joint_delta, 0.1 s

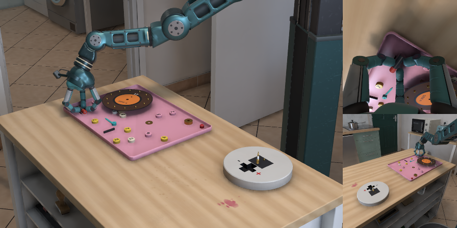R joints 6 50 37 25 -55 138, 685 -21 6, 0 0 -100, -89 -46 0, 21, tips 0 -20 136, 16 9 137, -16 9 137. Torso joints 640. Base. Camera 684 1746 860, -15 -88 -45, -98 18 -2

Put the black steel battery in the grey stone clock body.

R500499502500500501480t500503498i494497497m505497497 B500500500
